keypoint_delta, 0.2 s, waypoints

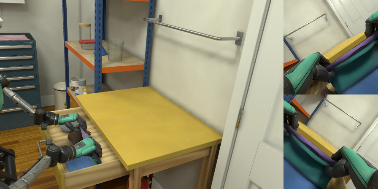R -156 685 946, 45 77 45, 58 -64 51, 1, tips 18 35 125, 23 52 126, 5 50 127, -13 48 122, -27 49 110. L -250 685 1123, 64 76 9, -73 65 -23, 1, tips 15 -37 126, 20 -54 126, 3 -53 127, -13 -48 122, -28 -49 109. Base. Camera 1515, 3 38 92, 100 -7 0

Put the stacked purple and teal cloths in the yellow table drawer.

R496504499496504496491511492t499526490i497485494m500491495r500500500l500500500 L496505498496502498490509496t503471488i499516494m502509495r500501500 B500500500
